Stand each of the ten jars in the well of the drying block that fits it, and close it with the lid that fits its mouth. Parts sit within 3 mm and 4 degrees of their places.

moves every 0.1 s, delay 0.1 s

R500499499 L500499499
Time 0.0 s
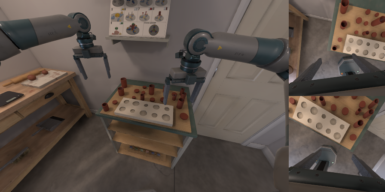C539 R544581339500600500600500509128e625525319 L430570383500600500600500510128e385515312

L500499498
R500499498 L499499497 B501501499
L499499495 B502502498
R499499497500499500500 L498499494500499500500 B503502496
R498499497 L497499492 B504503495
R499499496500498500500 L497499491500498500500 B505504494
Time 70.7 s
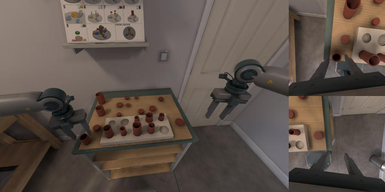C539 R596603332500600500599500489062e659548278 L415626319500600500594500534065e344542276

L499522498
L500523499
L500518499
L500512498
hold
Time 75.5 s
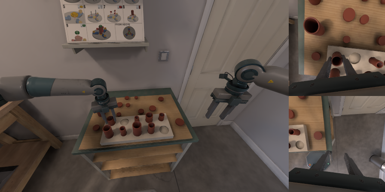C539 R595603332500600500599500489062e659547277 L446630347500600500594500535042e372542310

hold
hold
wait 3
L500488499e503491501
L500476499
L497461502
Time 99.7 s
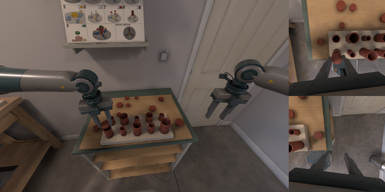C539 R596603332500600500599500489062e659547277 L448610326500600500598500521045e367532304

hold
L499504499
L498509499
L498512499
L499512499
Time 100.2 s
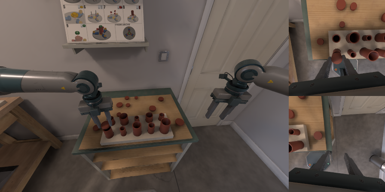C539 R596603332500600500599500489062e659547277 L448612326500600500598500522045e367534304

L500510499
L500509498
L499506498
L499504499
L499502499
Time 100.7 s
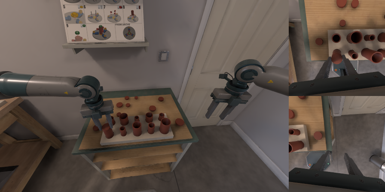C539 R596603332500600500599500489062e659547277 L448617326500600500598500522045e367536305

hold
hold
L499500499500500500517
hold
hold
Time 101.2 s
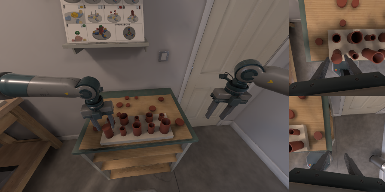C539 R596603332500600500599500489062e659547277 L448617326500600500598500522062e367537305

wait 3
L498489500
L494479502501500500503e497487494
L483474508e490485486
L471478514
L458492521
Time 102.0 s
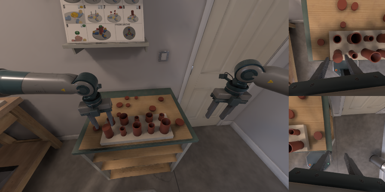C539 R595603332500600500599500489062e659547277 L445611328500600501598500521065e363532301

L451507525
L450524525
L456536522e483523484
L467546517e489524491
L477552511e496524498
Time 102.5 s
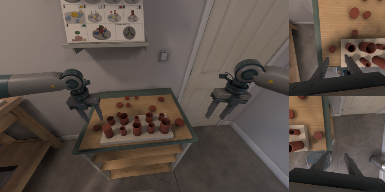C539 R596603332500600500599500489062e659547277 L426618339501600500598499522065e355540292

L488548506e499524502
L494538502
L498522500
hold
hold
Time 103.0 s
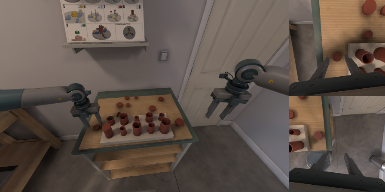C539 R596603332500600500599500489062e659547277 L421635341500600500598500522065e354548292

hold
hold
hold
L500505498
L500511498
L500514498
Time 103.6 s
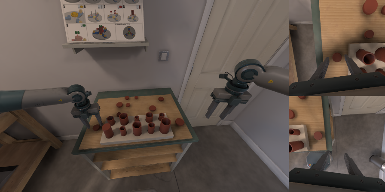C539 R596603332500600500599500489062e659547277 L421636341500600500598500522065e354549293

L500510499500499500500
L500506499
hold
hold
hold
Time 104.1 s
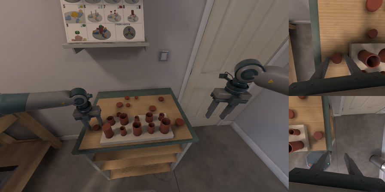C539 R596603332500600500599500489062e659547277 L421640341500600500597500522065e355550293

L499499499500500500475
hold
hold
L500499499
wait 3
L500488499
